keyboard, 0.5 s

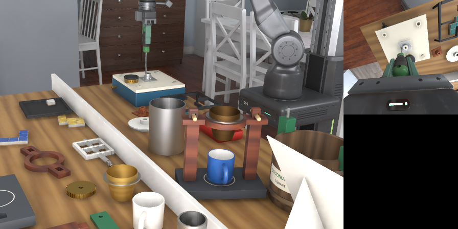R -86 394 1930, 0 100 0, 29 0 -96, 33. Base. Camera 1403, 1 34 94, 100 -4 0

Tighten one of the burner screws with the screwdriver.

> d2 s1 e62 x32
